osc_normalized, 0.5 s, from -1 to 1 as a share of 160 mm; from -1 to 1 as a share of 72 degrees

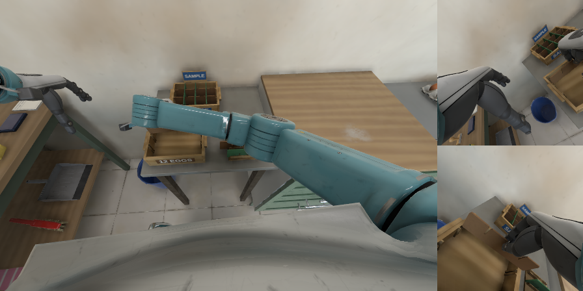R 507 123 64, 9 -6 -99, 99 -5 9, 0, tips 15 39 124, 20 52 125, 4 53 125. L 451 334 203, 0 0 -100, -100 0 0, 96, tips 15 12 123, 21 -106 124, 4 -106 125. Camera 117 -8 516, 51 -6 -86, -12 -99 0

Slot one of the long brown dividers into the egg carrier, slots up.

[0.006, 0.013, -0.094, 0.021, 0.013, -0.019, 1.00, 0.000, 0.000, 0.000, 0.000, 0.000, 0.000, 0.000, 0.000, 0.000, 0.000, 0.000, 0.000, 0.000, 0.000, 0.000, -1.00, 0.000, 0.000, 0.000, 0.000, 0.000, 0.000, 0.000, 0.000, 0.000]
